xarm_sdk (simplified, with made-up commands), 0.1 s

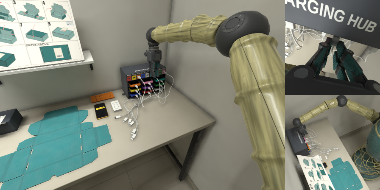R 910 -52 179, -16 -8 -98, 44 -90 0, 15. Base. Camera 139 3 531, 83 3 -56, 3 -100 0
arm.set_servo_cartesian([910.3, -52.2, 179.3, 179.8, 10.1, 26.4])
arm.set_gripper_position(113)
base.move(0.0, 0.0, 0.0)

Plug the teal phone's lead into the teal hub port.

arm.set_servo_cartesian([914.1, -49.6, 179.0, 179.8, 10.1, 26.4])
arm.set_gripper_position(0)
